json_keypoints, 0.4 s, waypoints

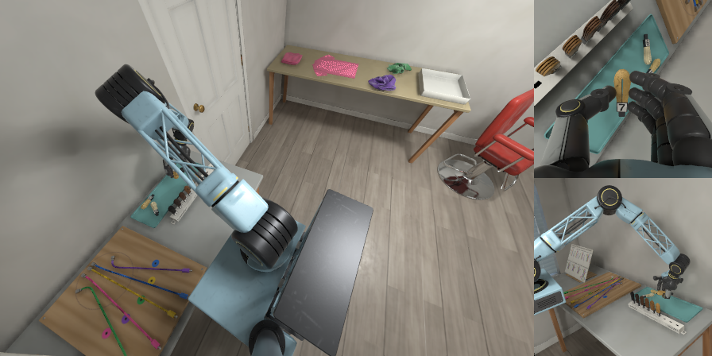R 738 -156 114, 8 57 -82, 58 64 50, 20, tips 0 -24 176, 30 19 178, 0 20 178, -30 20 178. Base. Camera -25 140 967, 28 -50 -82, -87 -49 0
{"arm": {"points": [728.0, -224.2, 212.7, 726.3, -169.2, 104.2, 749.5, -143.4, 124.3], "thumb": [0.0, -23.6, 175.7], "index": [30.3, 19.0, 177.9], "middle": [0.0, 19.9, 178.0], "ring": [-30.3, 20.0, 177.7]}, "base": [0.0, 0.0, 0.000]}

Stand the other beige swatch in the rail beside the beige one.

{"arm": {"points": [679.2, -275.4, 206.3, 704.0, -190.0, 124.7, 723.3, -184.5, 140.4], "thumb": [0.0, -18.2, 173.3], "index": [30.3, 15.9, 176.9], "middle": [0.0, 16.3, 176.5], "ring": [-30.3, 18.5, 177.2]}}
